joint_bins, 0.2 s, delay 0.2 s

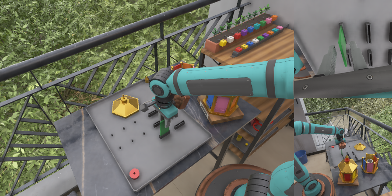R joints -34 -10 124 0 66 114, 445 254 831, 0 0 -100, 99 17 0, 28. Camera 5 480 1479, 67 -24 -71, -40 -91 -8

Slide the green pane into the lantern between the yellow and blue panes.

128 128 128 128 128 128 0
